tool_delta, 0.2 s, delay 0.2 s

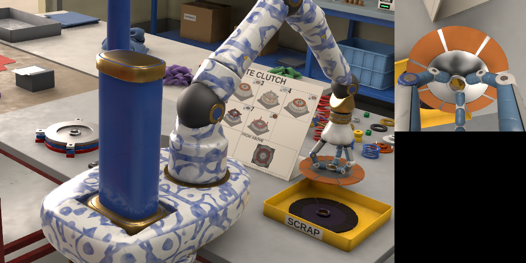R 427 745 1613, 1 100 1, 100 -1 6, 33, tips 0 -28 132, 18 9 132, -21 12 131. Base. Camera 822, 2 37 93, 100 -6 0

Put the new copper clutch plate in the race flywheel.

R484401485501499499485t500516492i479489483m522487484
